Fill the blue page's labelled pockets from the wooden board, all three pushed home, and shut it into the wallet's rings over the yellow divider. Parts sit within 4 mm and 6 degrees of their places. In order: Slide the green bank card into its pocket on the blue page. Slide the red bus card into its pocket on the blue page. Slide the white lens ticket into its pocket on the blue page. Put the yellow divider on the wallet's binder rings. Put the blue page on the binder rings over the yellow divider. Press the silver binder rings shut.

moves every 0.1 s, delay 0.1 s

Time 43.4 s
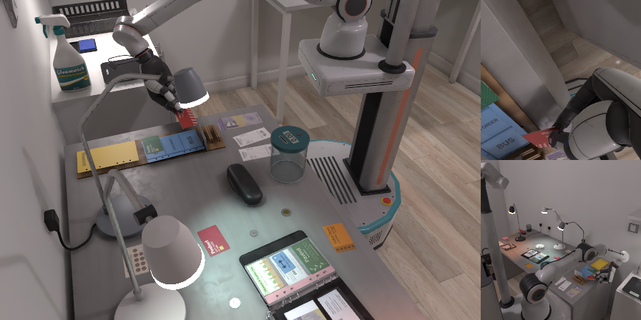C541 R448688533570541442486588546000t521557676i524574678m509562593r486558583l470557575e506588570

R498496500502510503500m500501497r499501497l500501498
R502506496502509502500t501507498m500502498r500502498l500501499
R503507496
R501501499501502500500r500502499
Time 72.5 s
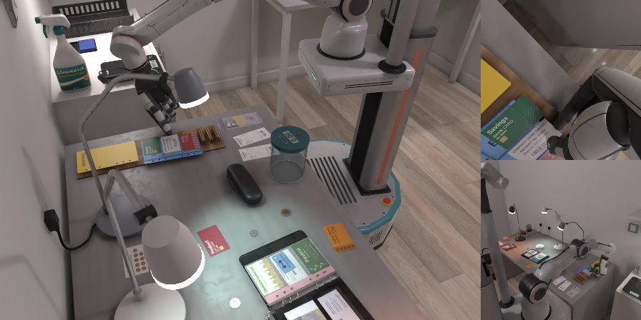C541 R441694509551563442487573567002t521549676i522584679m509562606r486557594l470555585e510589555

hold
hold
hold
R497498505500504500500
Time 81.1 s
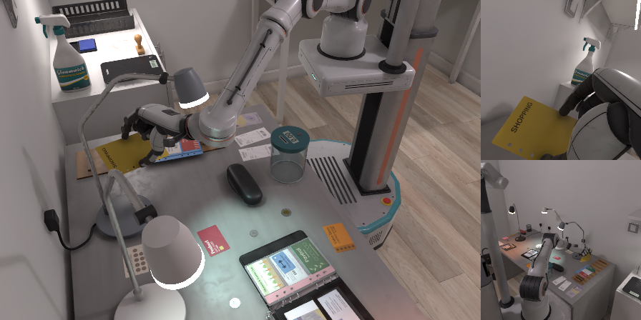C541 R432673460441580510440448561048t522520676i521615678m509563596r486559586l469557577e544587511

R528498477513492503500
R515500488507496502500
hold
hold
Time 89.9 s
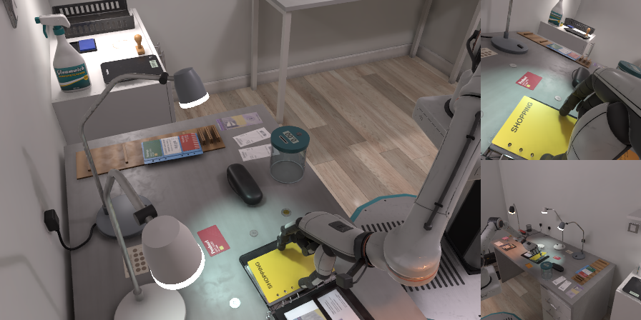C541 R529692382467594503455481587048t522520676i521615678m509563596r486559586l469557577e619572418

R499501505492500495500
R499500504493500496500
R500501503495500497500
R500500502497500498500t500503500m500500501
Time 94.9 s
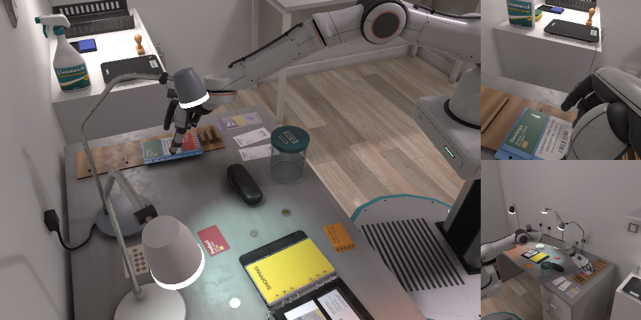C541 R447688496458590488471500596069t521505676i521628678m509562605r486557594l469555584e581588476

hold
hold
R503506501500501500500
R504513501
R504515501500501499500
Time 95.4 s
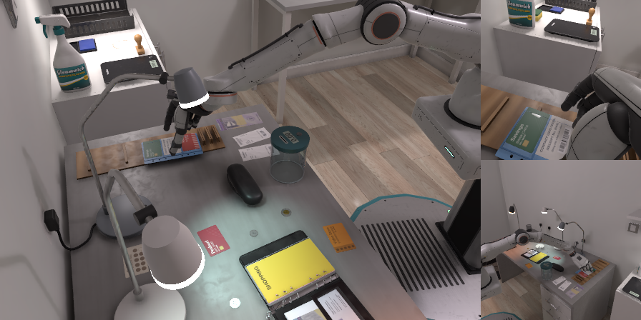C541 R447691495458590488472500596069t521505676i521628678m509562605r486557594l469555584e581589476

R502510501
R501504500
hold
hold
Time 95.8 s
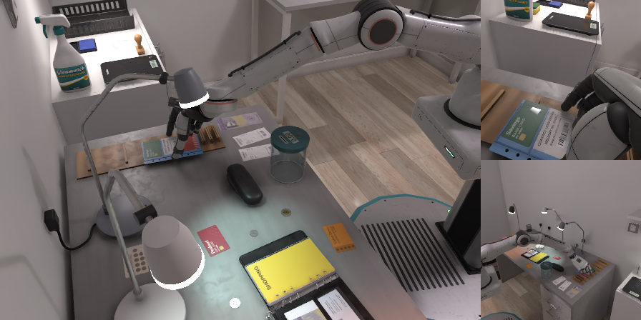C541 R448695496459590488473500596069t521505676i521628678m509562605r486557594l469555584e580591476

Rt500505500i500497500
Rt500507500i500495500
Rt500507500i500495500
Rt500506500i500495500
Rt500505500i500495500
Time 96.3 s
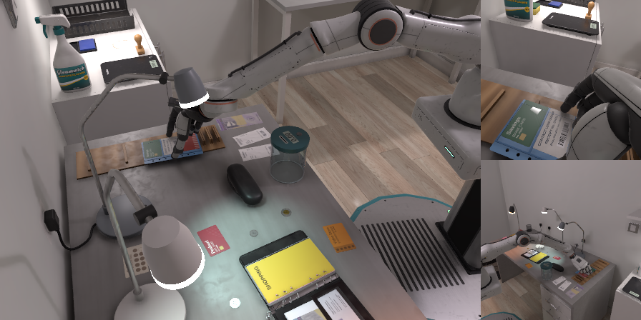C541 R448695496459590488473500596060t522512676i521623678m509562605r486557594l469555584e580591476

Rt500505500i500495500
Rt500505500i500495500
Ri500495500
Rt499500500i500499500
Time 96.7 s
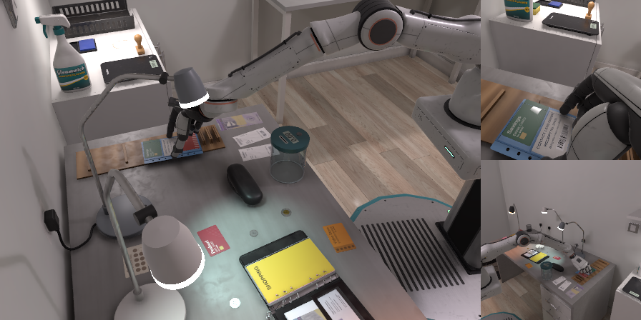C541 R448695496459590488473500596053t522516676i521618678m509562605r486557594l469555584e580591476

Rt500504500i500496500m500500499r500500498l501500499
Rt500505500i500495500m500500495r500500496l501501496
Rr500500496
Rm500500495r500500496l501501496
Rm500500496r500500496l500501497
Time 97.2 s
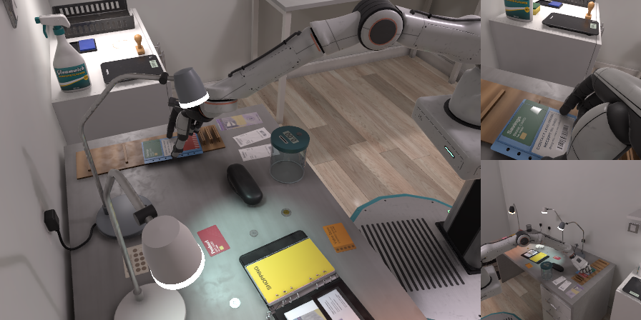C541 R448695496459590488473500596053t521516677i521617678m509562600r486557590l470556581e580591476

Rm500500496r500500496l500501497
R501498500m500500496r500501497l500501497
R501491500501500500500
R501483500502500501500t500504500r499502498
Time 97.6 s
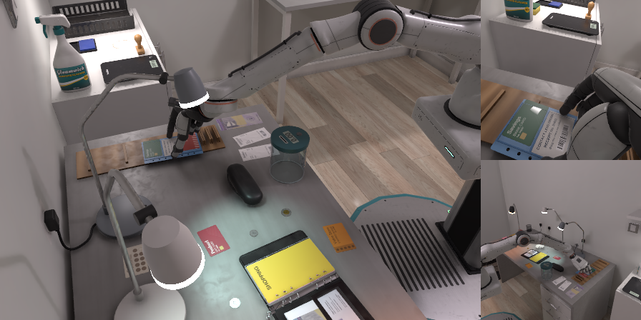C541 R448694496459590489473500596053t521516677i521617678m509562595r486557586l470557577e580590476

R501479499506500502500i500496500
R502481498510500503500m500500501r499501500
R502484497512500504500l501500501
R501485497513500504500r500500501
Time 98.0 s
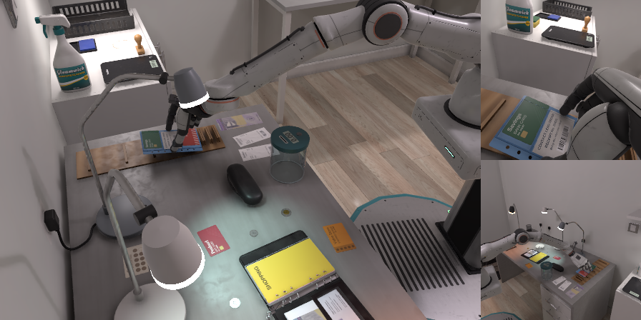C541 R448687496456590498473489596052t521516677i521617678m509562595r486559585l469558576e582586473

R501488498512500503500
R501491497510500503500
R501495499
hold
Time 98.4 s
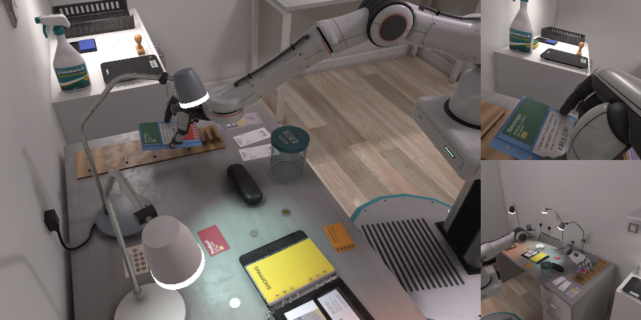C541 R448682495452587512473473592052t521516677i521617678m509562596r486559586l470558577e582587470

hold
hold
hold
hold
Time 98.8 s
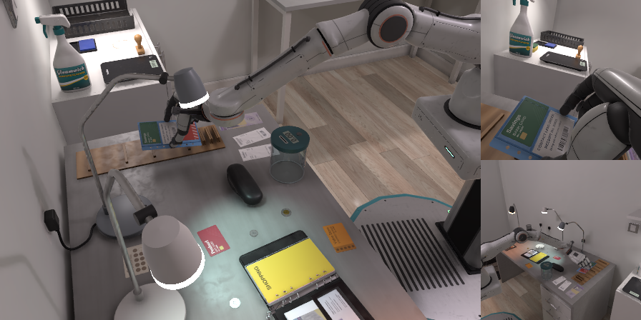C541 R448682495452587512473473592052t521516677i521617678m509562596r486559586l470558577e582587470

hold
hold
hold
hold
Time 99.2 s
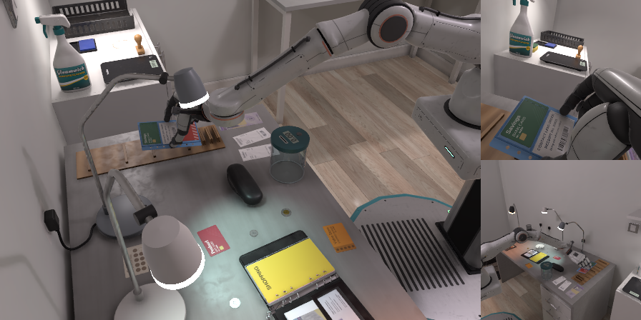C541 R448682495452587512473473592052t521516677i521617678m509562596r486559586l470558577e582587470

hold
hold
hold
hold
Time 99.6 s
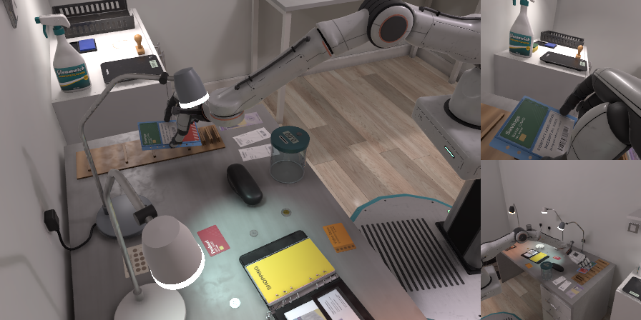C541 R448682495452587512473473592052t521516677i521617678m509562596r486559586l470558577e582587470

hold
hold
R509494490502500500500
R518489478504500499500
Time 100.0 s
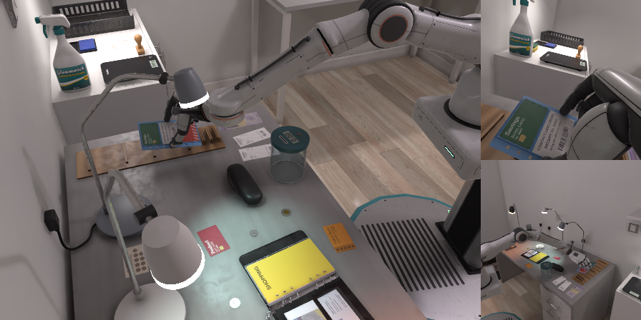C541 R448682495452587512473472592052t521516677i521617678m509562596r486559586l470558577e583585469

R525484464506499498500
R530482457506498498500
R533481453507498498500
R534482452507498498500
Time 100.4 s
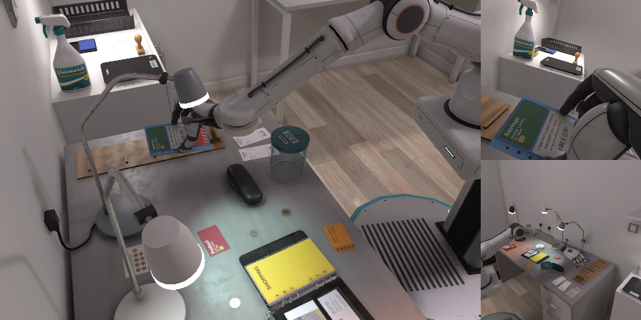C541 R459675479453586518471465589052t521516677i521617678m509562596r486559586l470558577e589575459

R534485451507498498500
R535487451506498498500
R536491452505499499500
R536494451505499500500
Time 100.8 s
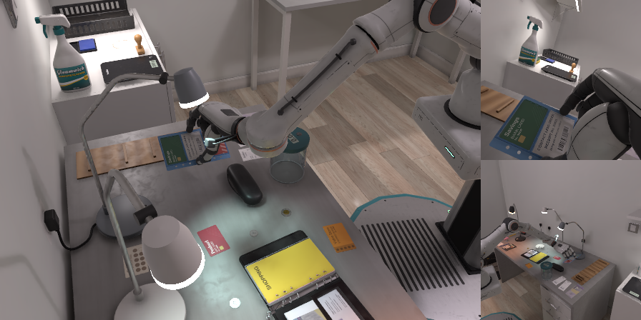C541 R474669459454585526467457584052t521516677i521617678m509562596r486559586l470558577e597568448

R536498451505498500500
R536500451505498499500
R536503452504499500500
R536505452504499500500
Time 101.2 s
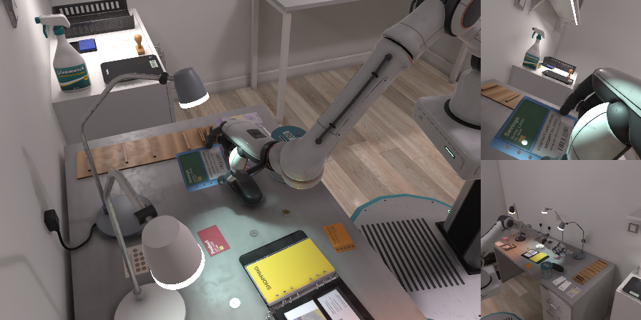C541 R488668438453583531466450580052t521516677i521617678m509562596r486559586l470558577e603568437

R538508452504499500500
R537508453504498501500
R536509453503498501500
R536510452503498501500
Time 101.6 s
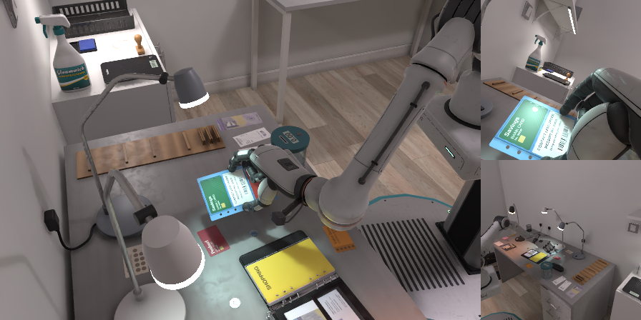C541 R504671417451580535465445576052t521516677i521617678m509562596r486559586l470558577e610573425

R537510452503498501500
R537511453503498501500
R537511454503498501500
R535511456502498501500
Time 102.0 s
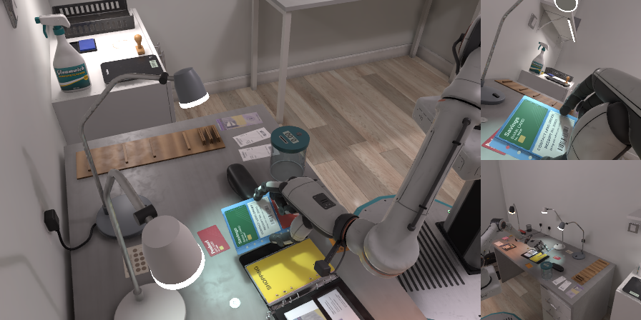C541 R519676397448577538464440572052t521516677i521617678m509562596r486559586l470558577e618582413

R529509463501498502500
R521506474
R511503487500499500500
R504500496
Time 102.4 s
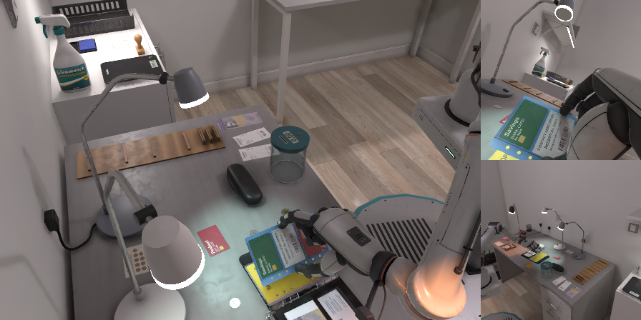C541 R530679382446575538464438570052t521516677i521617678m509562596r486559586l470558577e623589407

hold
hold
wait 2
R501499502
hold
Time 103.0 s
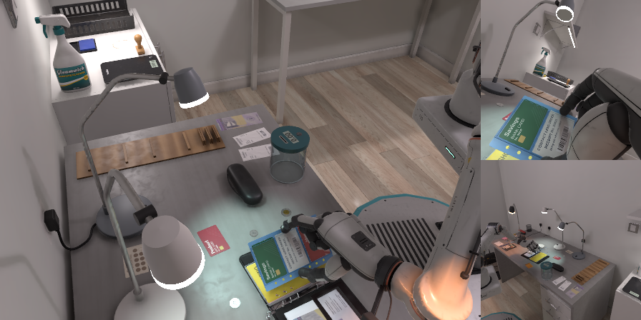C541 R530679382446575538463438570052t521516677i521617678m509562596r486559586l470558577e623588407

R500498502
hold
hold
hold
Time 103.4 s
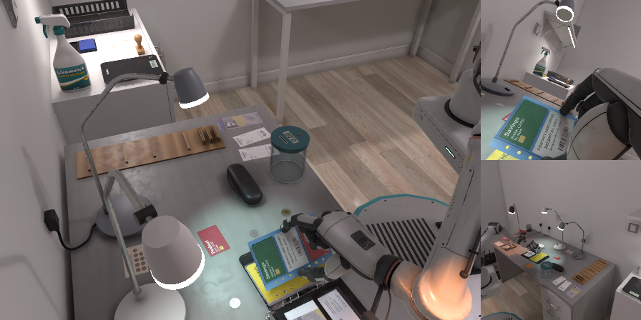C541 R530679382446575538463438570052t521516677i521617678m509562596r486559586l470558577e623588407

R505505494500501500500
R509510488499501500500
R509513488
R505510494
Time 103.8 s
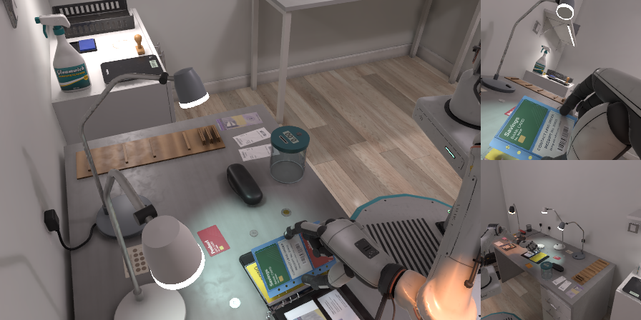C541 R532683378446575538464439570052t521516677i521617678m509562596r486559586l470558577e624593405

R502506498500500500500
hold
hold
hold
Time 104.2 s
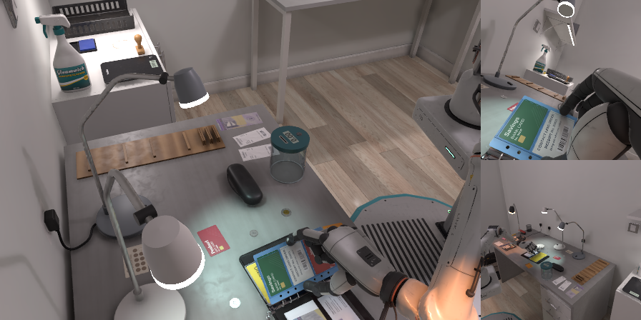C541 R533685377446575538464438570052t521516677i521617678m509562596r486559586l470558577e624595404

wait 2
R500500501
R499501502499500499500
R499502503
R499501504
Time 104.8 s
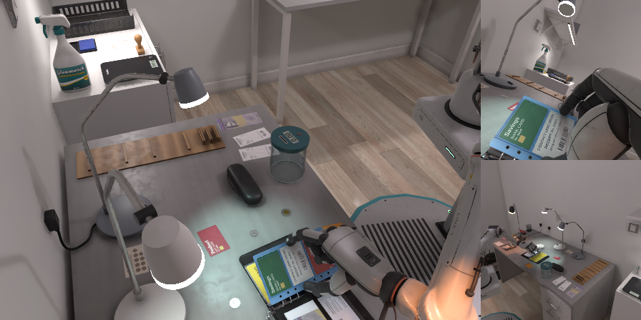C541 R532686378447576538464439571052t521516677i521617678m509562596r486559586l470558577e624595405

R499501504
R499501504
hold
hold
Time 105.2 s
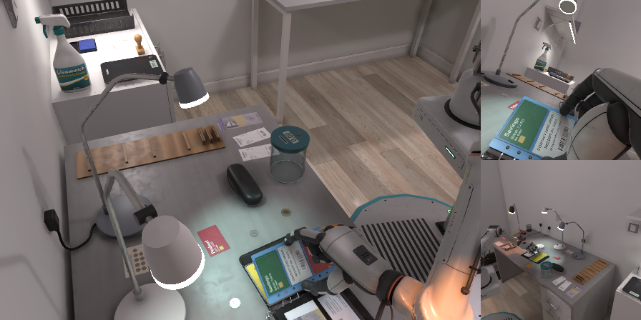C541 R532687379447576538464439571052t521516677i521617678m509562596r486559586l470558577e623595405

hold
R499499504495501498500
R497500507490500495500
R496501509486500493500
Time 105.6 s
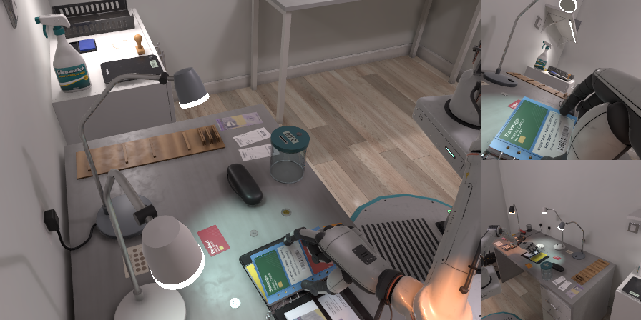C541 R531687379449579534463444574052t521517677i521617678m509562596r486559586l470558577e622591407

R498502509485500492500
R497502509485500492500
R498503508485500492500
R498503508486500492500
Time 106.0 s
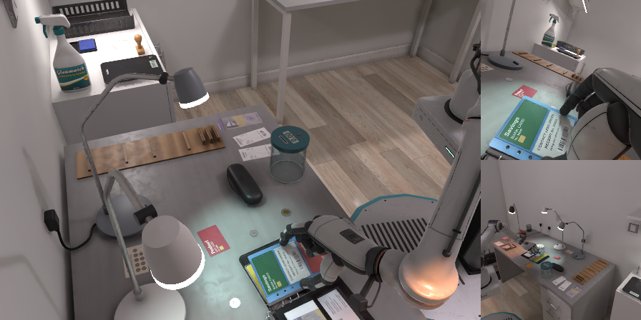C541 R530690382458589516458465584052t521516677i521617678m509562596r486559586l470558577e620578413

R498503507486500492500
R498502506488500493500
R499502505490500495500
R499501504492500496500
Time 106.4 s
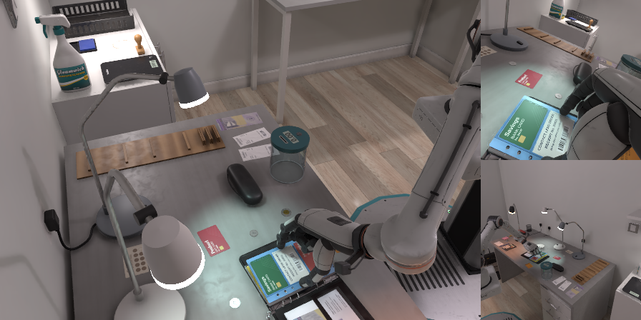C541 R529692383467594498455486588052t521517677i521617678m509562596r486559586l470558577e619569420

R500501504493500496500
R500500503495500497500
R500500502497500498500t501503500i501497500m500500501
Rt501501500i501499500m500500503r500500502l501499502
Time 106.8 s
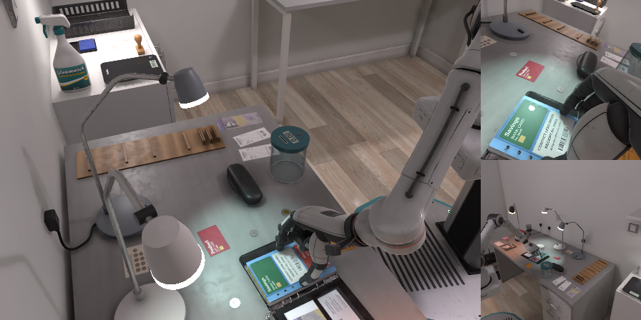C541 R529693384471595489455496589052t521517677i521617678m509562596r486559586l470558577e618566423

Rt500496500i500503500m500499507r500498504l500499502
R500499502t500493500i500506500m500500508r500499507l500499502
Rm500500507r500499506l500499502
Rm500500503r500500503l500500502
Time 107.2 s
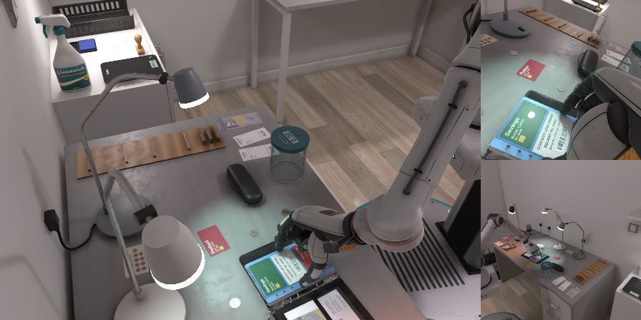C541 R529693384472595489455497589058t521512677i521621678m509562603r486557591l469556580e618566423

Rr500500502l500500502
Rl501500502
Rl501500502
Rl501500502
hold
Rl500499502
hold
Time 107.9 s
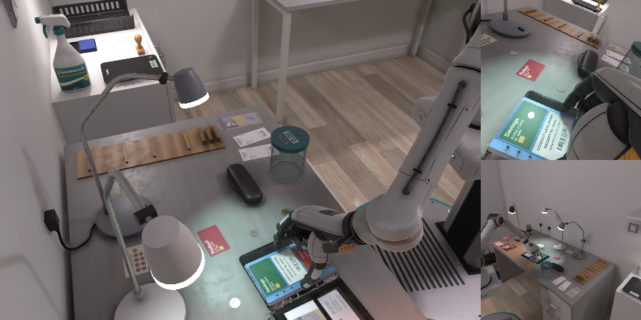C541 R529693384472595489455497589062t521510677i521623678m509562605r486557594l469555585e618566423

hold
R501489501
R501480501
R502475500
R502478501
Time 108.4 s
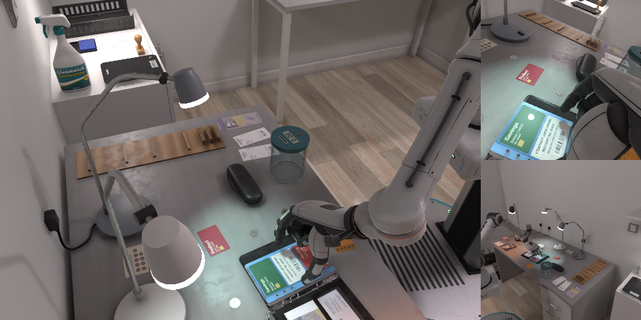C541 R529687384472595489455497589062t521510677i521623678m509562605r486557594l469555585e619562425

R501486501
hold
hold
hold
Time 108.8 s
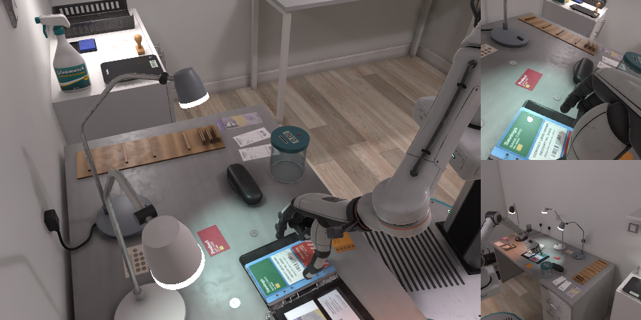C541 R529684384472595489455497589062t521510677i521623678m509562605r486557594l469555585e620561426

R500499501499500500500
Rt500499500i500502500
Rt500494501i499508501
Rt500485501i500513501
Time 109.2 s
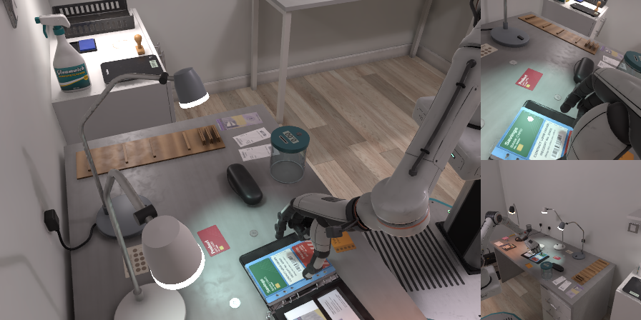C541 R529684384472595489455498589065t521508677i521626679m509562605r486557594l469555585e620561426

Rt501484500i500519498
Rt501482498i501514498
Ri500511497
hold
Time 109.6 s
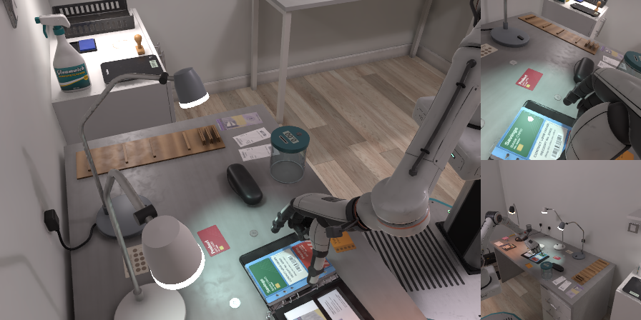C541 R529684384472595489455498589097t522486676i521646677m509562605r486557594l469555585e620561426

hold
hold
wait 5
R507501495502500496500t500507501i500501500
R513504488503501492500t500512501i500494500
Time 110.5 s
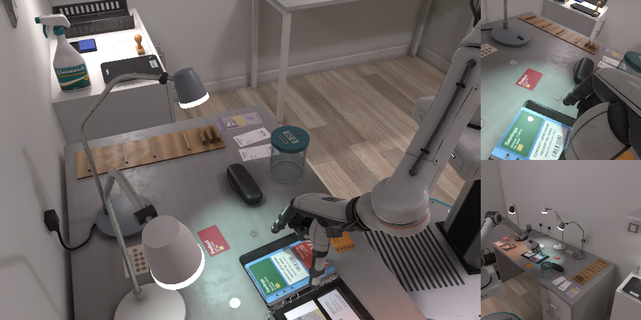C541 R530684384473596489455498589096t522485675i521643678m509562605r486557594l469555585e620561425

R520506482505501487500t500515501i500490500
R524507479506501484500t499513500i500489500
R522506481505501485500t499513500i500490500
R516505487504501488500t500513500i500489500
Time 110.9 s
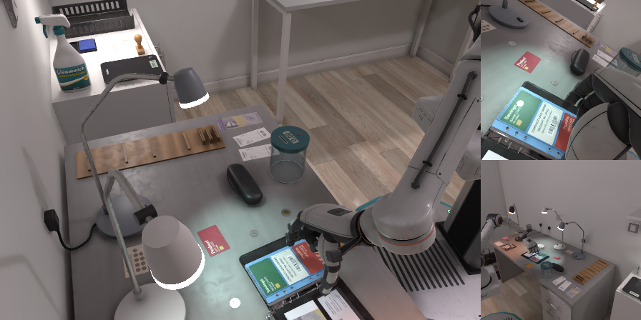C541 R539687376492600497456499590073t521503677i521632678m509562605r486557594l469555585e619570419

R509502494502500493500t500513500i500489500
Rt500511500i500490500
Rt500509497i500489497
Rt500509491i500489491
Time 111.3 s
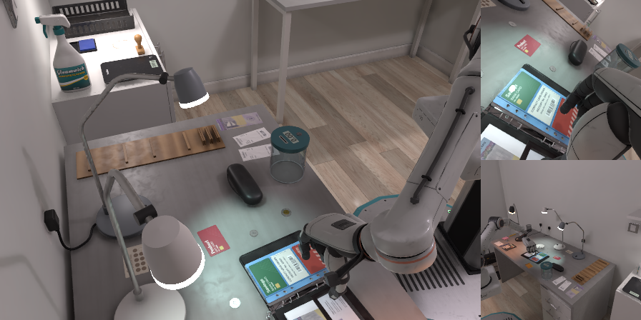C541 R543688374500600500457500590051t521518677i521618678m509562605r486557594l469555585e618573418

Rt501510484i501488483
Ri502489482
Rt500503492i502490488
Rt501506493i501490495
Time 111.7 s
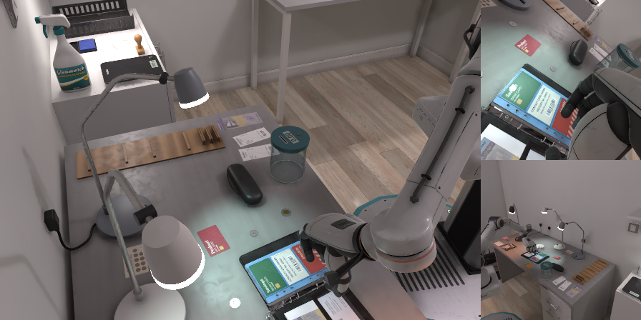C541 R542688374500600500456500590030t522529661i523600658m509562605r486557594l469555585e618573418

Rt502511494i501491499
Rt502511495
Ri500496499
Rt500504500i500498500
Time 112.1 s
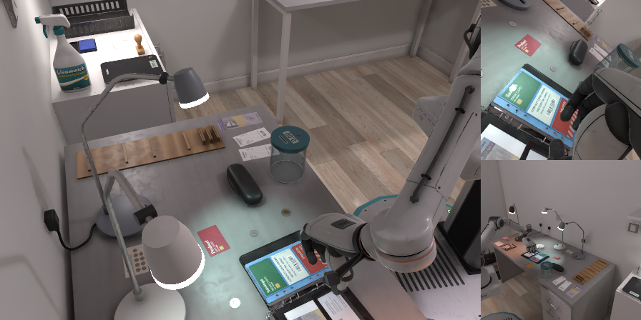C541 R542688374500600500457500590015t524541654i524591657m509561605r486557594l469555585e618573418

Rt500501500i500498500
Rt500501500
Rt500498499i500498499
Rt500501500i500497499m500500498r500500497l501501497
Rt501500500i500499499m500500501r500500499l501500500
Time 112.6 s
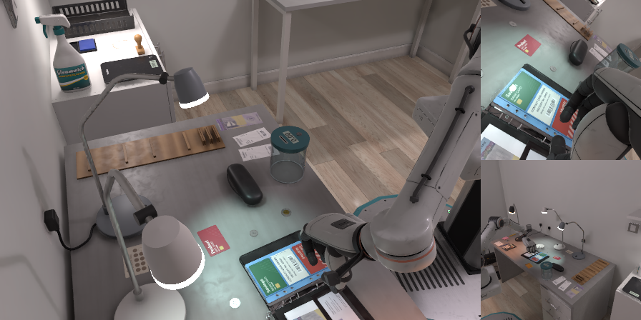C541 R542688374500600500457500590012t524542654i525589656m509561604r486557593l470556583e618573418

Rt500502500i500498499m500501498r500500498l501500498
Rt500502500i500501500m500501502r500500501l500500501
Rr500500501l500500501
Rm500500502
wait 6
R500509501500499500500
R498520502500497500500
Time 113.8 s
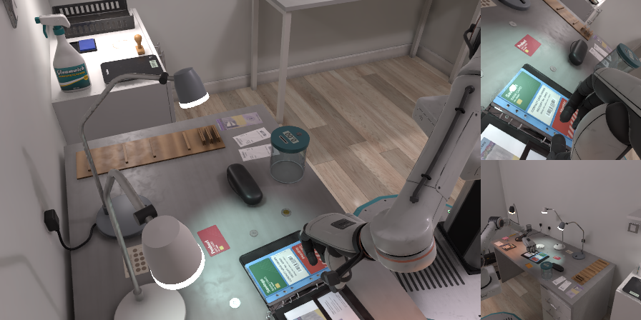C541 R542688373500600500456500590011t524544654i525590656m509562605r486557594l470555585e618574417

R499524502
R500520501500499501500
R500511501
hold
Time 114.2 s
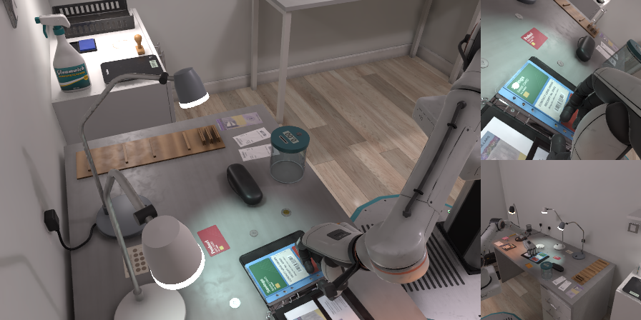C541 R542698374500600500454500589011t524544654i525590656m509562605r486557594l470555585e616579416

hold
hold
R501499500
R501501500
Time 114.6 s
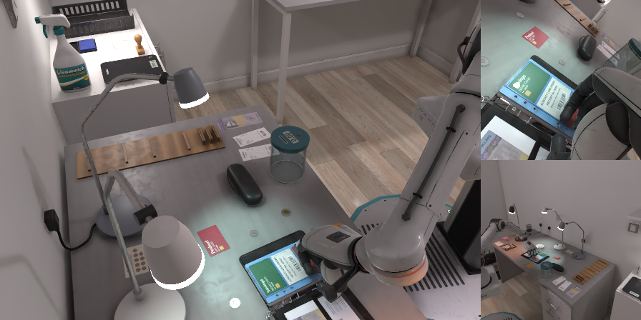C541 R542698374500600500454500589011t524544654i525590656m509562605r486557594l470555585e616579416

R501504501
R501505501
R501499501
hold
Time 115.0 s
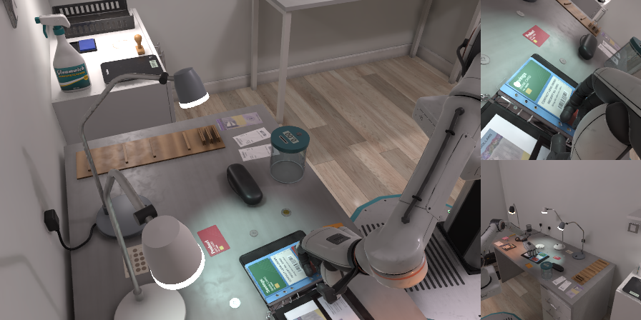C541 R542699374500600500454500589011t524544654i525590656m509562605r486557594l470555585e616579416

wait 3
Ri499499501
Ri499500501
Rt500504500i500496500
Ri501495500
Rt500504500
Rt500498500i500500501
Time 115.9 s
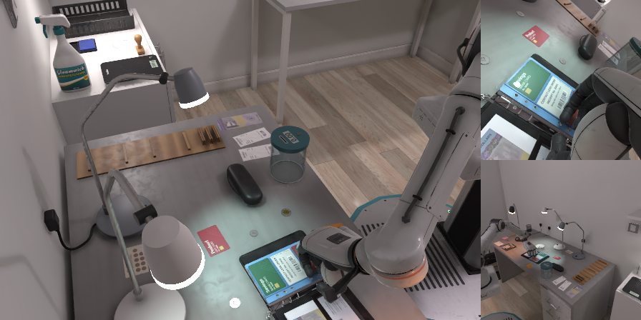C541 R542699374500600500454500589007t524546655i525587657m509562605r486557594l470555585e616579416

Rt501505497i501494497m500500498r500500498l500500498
Rt502511495i502489494m500499495r500500496l501500496
Rt502515493i503485492r500500496l501501496
Rt501513495m500500495r500500496l501501496
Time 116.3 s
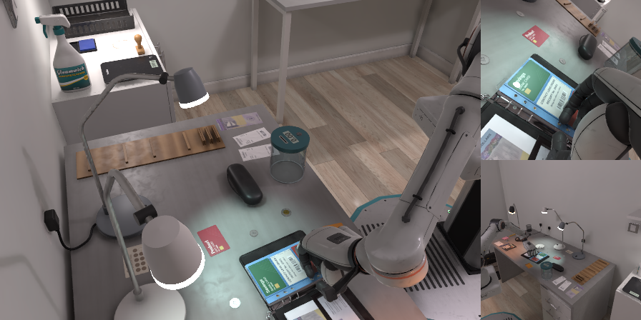C541 R542699374500600500454500589000t526555650i527578652m509561601r486557590l470556581e616579416

Rt500506499i500494499m500500495r500500496l501501496
Rt500504500i500496500r500500496
Rt500506499i500495500m500500496r500501496l500501497
Rt501507498i501493498m500500496r500501496l500501497
